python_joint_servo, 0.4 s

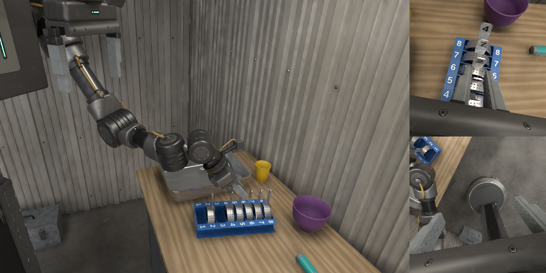R joints 130 -2 -105 94 -70 38 -172, 457 19 495, 0 0 -100, 0 -100 0, 110. L joints 31 2 -19 69 43 -64 4, 696 304 121, 55 33 -77, 51 -86 0, 19. Torso joints 937. Camera 816 -342 616, -32 84 -44, 92 38 4
right.servo_j([2.262, -0.044, -1.830, 1.633, -1.229, 0.671, -3.010])
right.gripper.move(0.110)
left.servo_j([0.535, 0.036, -0.327, 1.209, 0.756, -1.111, 0.070])
left.gripper.move(0.019)
torso.move(0.937)

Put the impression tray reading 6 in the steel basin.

right.servo_j([2.262, -0.044, -1.830, 1.634, -1.229, 0.671, -3.009])
left.servo_j([0.553, 0.059, -0.369, 1.262, 0.819, -1.183, 0.034])
left.gripper.move(0.000)
